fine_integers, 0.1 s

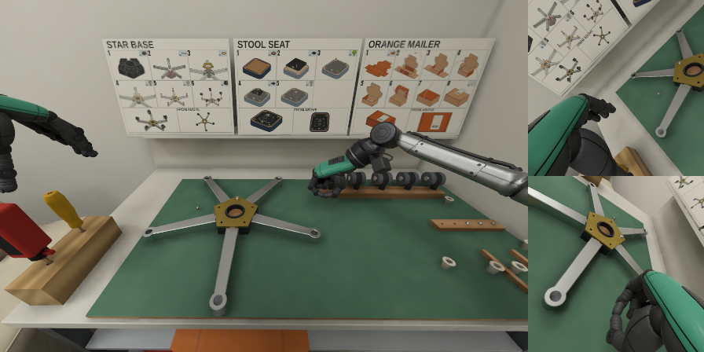R 592 -170 101, 0 0 -100, 34 94 0, 0, tips 17 39 107, 19 50 107, 6 44 68, -10 41 60, -21 40 55. L 458 363 285, 0 -1 -100, -98 20 0, 96, tips 15 12 123, 21 -106 124, 4 -106 125, -13 -107 122, -28 -104 102. Base. Head 0 20. Camera 192 0 434, 84 0 -54, 0 -100 0
59224,-17044,10119,-5476,-30917,20,0,1686,3860,10675,1946,5034,10652,629,4361,6803,-978,4150,6035,-2119,4026,5456,45757,36285,28478,19849,-24222,67,9600,1510,1202,12308,2108,-10566,12423,399,-10620,12530,-1253,-10690,12154,-2807,-10439,10221,0,0,0,15,3519

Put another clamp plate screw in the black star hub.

57191,-19903,12965,-7724,-30389,28,29,1786,4160,10475,1949,4966,10590,589,4380,6759,-994,4135,5966,-2154,4024,5455,45750,36296,28490,19859,-24227,63,9600,1510,1202,12308,2108,-10566,12423,399,-10620,12530,-1253,-10690,12154,-2808,-10439,10220,6,5,1,21,3518
